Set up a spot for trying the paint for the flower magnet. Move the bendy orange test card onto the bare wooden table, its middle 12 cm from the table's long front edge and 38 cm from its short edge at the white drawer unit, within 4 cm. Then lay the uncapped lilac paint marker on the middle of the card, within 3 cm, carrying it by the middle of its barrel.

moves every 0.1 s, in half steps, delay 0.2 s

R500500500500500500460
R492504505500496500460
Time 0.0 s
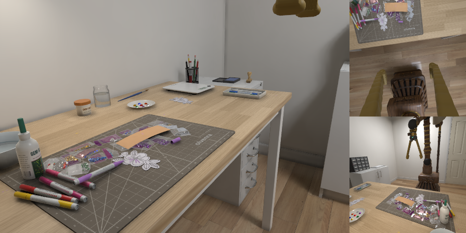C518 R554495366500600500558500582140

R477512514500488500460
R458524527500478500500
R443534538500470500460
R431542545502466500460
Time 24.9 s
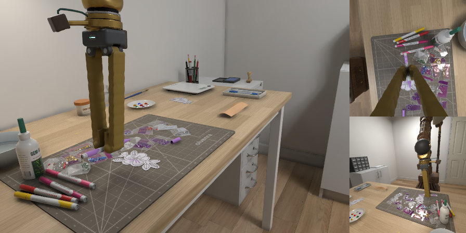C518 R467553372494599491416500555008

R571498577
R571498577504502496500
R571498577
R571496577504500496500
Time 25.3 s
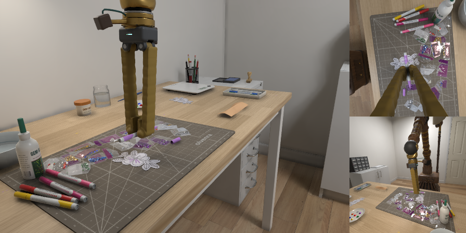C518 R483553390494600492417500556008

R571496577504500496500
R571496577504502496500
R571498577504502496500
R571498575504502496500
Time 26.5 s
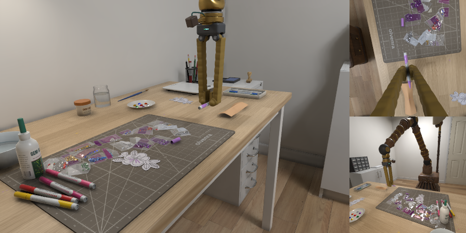C518 R528552440499600498419500558008

R565506569
R558518562
R543530549
R530536532
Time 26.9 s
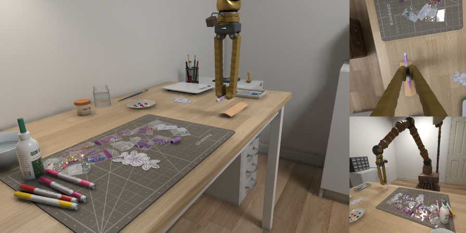C518 R544552458499600499419500559008

R519536517
R507532509
R500526502
R500520500
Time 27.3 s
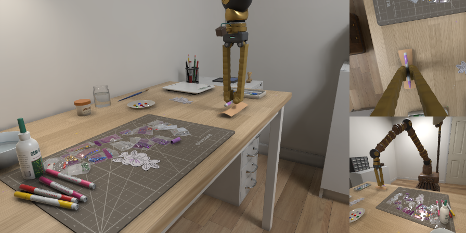C518 R550560465500600499419500559008

R500516498502500500500
R500514498
R500512500
R500510500
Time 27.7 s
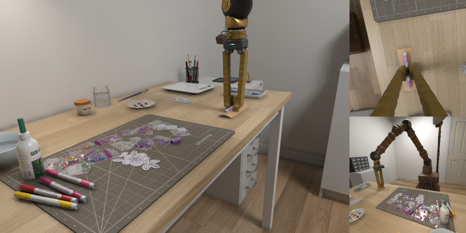C518 R550564465500600500419500559008

R500508500
R500506500
hold
hold
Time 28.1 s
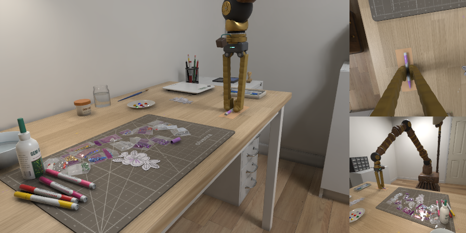C518 R550566465500600500419500559008

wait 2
R500496500
R500488500
R500484500
R500484500
R500488500
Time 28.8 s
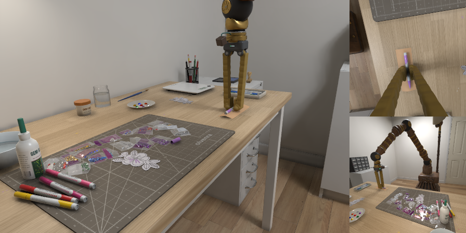C518 R550565465500600500419500559008

hold
hold
hold
R500500500500516500500
R500500500500536500500
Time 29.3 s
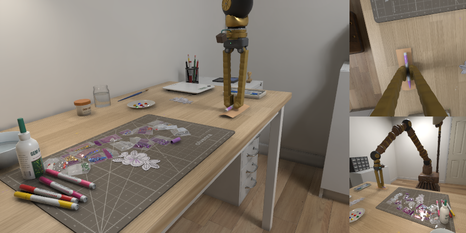C518 R550563465500600500419500559008

R500498500500556500500
R500498500500572500500
R500500500500580500500
R500500500500582500500
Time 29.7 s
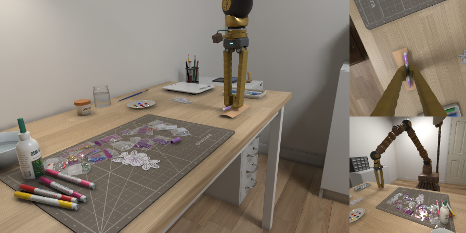C518 R550563465500600500437500578008

R500498500500584500500
R500498500500584500500
R500500500500580500500
R500500498500574500500
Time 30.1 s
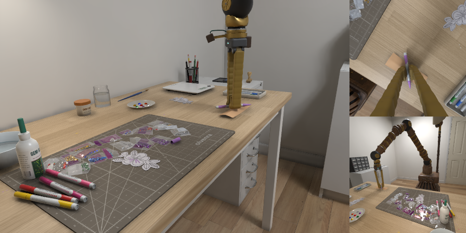C518 R550563465500600500495500600008

R500500498500560500500
R500498500498544500500
R500500500496526496500
R500502498493508489500
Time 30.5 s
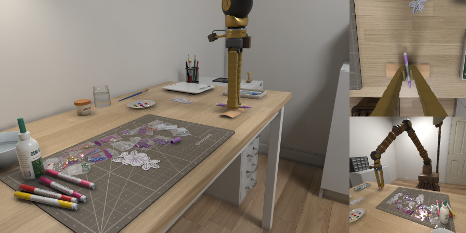C518 R550563465500600501549499587008

R498506496489500485500
R500506498489500487500
R500502498493500491500
R500502498
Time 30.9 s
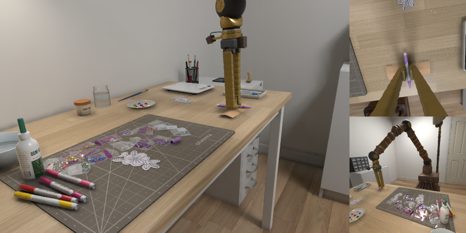C518 R550564465507600495558500581008

R500500500500500498500
R500500500500500498500
hold
hold
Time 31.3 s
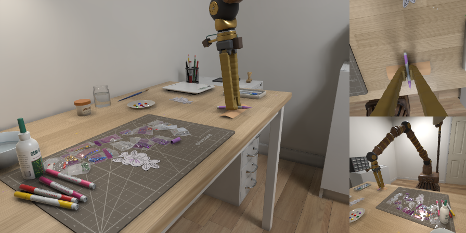C518 R550564464511599492559500581008

R500500500500500500520
hold
hold
hold
hold
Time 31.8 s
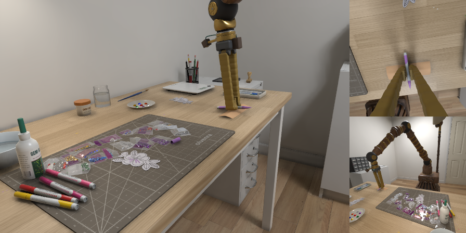C518 R550564464512599492559500581008

hold
hold
hold
hold
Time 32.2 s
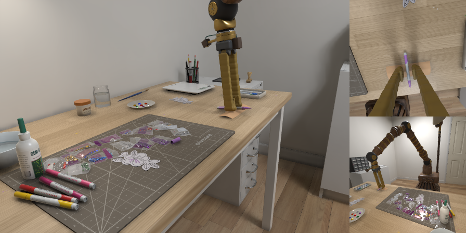C518 R550564464512599492559500581028

hold
R500490500
R500478500
R500464500502500502500
R500452500502500504500
R500436500504500506500
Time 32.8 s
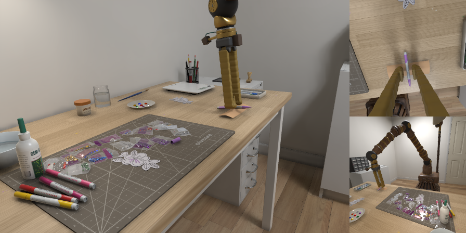C518 R550561464511599492559500581028

R500424500506500506500
R500426500507500509500
R500436502507500509500
R500452502505500508500
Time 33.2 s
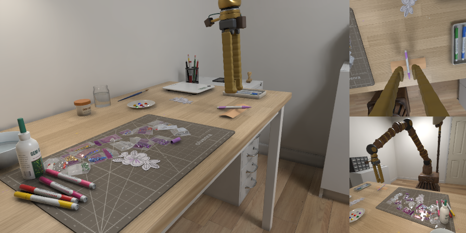C518 R550545464505600497558499581028

R498466500503500508500
R500482500
hold
R500502500500500500500
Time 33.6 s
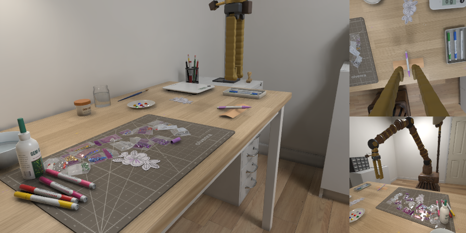C518 R550536465500600500558500581028

hold
hold
hold
hold
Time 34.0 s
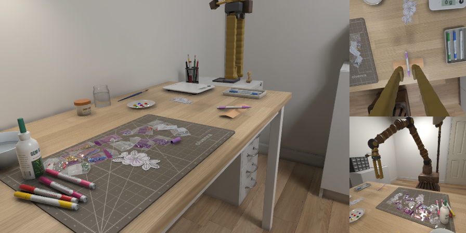C518 R550537465500600500558500581028

hold
hold
hold
hold
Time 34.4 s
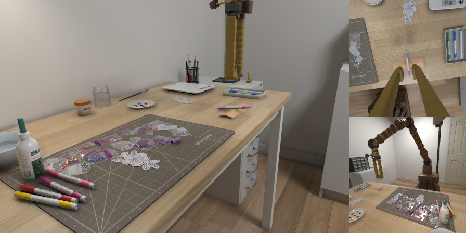C518 R550537465500600500558500581028

hold
hold
hold
hold
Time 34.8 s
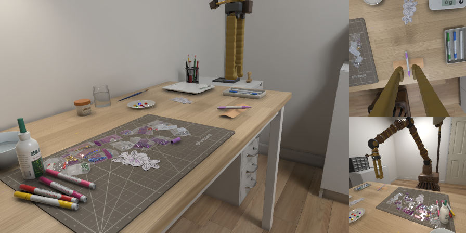C518 R550537465500600500558500581028

done
